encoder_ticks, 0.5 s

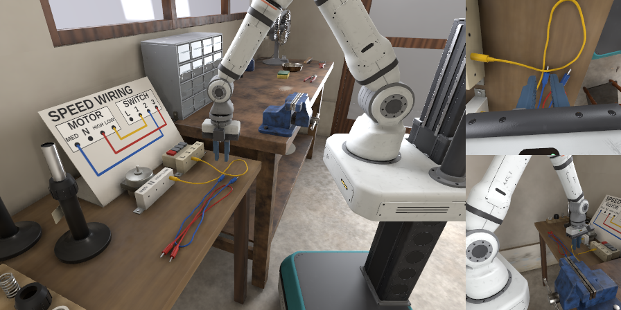R joints 4 31 119 0 29 95, 517 -35 74, 1 0 -100, -99 16 -1, 21. Torso joints 505. Camera 479 738 514, 0 -87 -49, -100 0 0
2098,2400,3403,2048,2383,3126,21,505

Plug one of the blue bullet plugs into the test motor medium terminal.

2063,2366,3491,2045,2330,3486,21,505
